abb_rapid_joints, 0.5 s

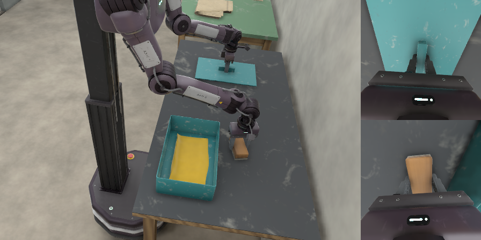R joints 17 -9 -12 53 13 -71 76, 501 -100 25, -1 0 -100, -96 -27 1, 55. L joints 14 5 37 59 15 -72 -50, 418 473 23, 0 0 -100, 3 -100 0, 20. Torso joints 945. Base. Camera 335 -993 964, -7 72 -69, 98 16 7
T_ROB_R: MoveAbsJ [17.2,-8.5,-12.2,52.8,13.3,-71.2,75.7], vmax, fine, tool0;
T_ROB_R: g_MoveTo 54.6;
T_ROB_L: MoveAbsJ [13.5,4.8,37.1,59.0,15.0,-72.1,-49.5], vmax, fine, tool0;
T_ROB_L: g_MoveTo 19.9;
Set_torso [944.9];
Set_base [0.0,0.0,0.0];

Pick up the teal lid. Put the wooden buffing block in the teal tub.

T_ROB_R: MoveAbsJ [14.6,-7.4,-13.9,61.1,15.0,-76.8,74.8], vmax, fine, tool0;
T_ROB_R: g_MoveTo 44.4;
T_ROB_L: MoveAbsJ [10.6,3.4,35.4,67.3,16.4,-77.5,-49.6], vmax, fine, tool0;
T_ROB_L: g_MoveTo 0.0;
